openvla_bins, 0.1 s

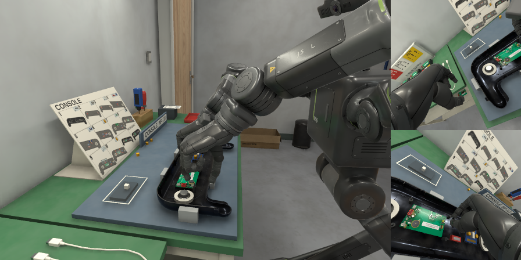R -28 90 808, -2 94 34, -94 -13 30, 0, tips 15 37 125, 16 56 126, 6 44 72, -10 40 65, -21 39 58. L 10 104 512, -1 95 32, 98 7 -16, 25, tips 15 -19 125, 15 -74 126, 7 -44 74, -10 -40 66, -21 -39 60. Base. Camera 428, 1 -95 -32

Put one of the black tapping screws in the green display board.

127 136 128 128 128 128 0 128 128 128 128 128 128 128 128 128 128 128 128 128 128 128 128 128 128 128 128 128 66 128 128 128 128 128 128 128 128 128 128 128 128 128 128 128 128 128 128
